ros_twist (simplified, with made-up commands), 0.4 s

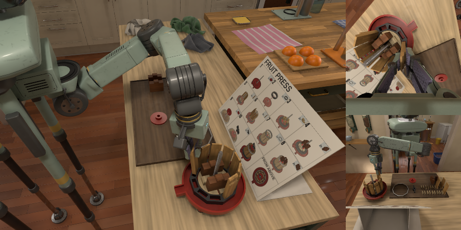R 513 -384 177, 13 -6 -99, -68 72 -13, 11. Base. Camera 301 -699 702, 30 64 -71, 91 -42 0

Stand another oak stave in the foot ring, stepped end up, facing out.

twist: {linear: {x: 0.006, y: 0.005, z: -0.020}, angular: {x: 0.02, y: -0.02, z: 0.00}}
gripper: {position: 0.000}
cmd_vel: {linear: {x: 0.000, y: 0.000}, angular: {z: 0.000}}
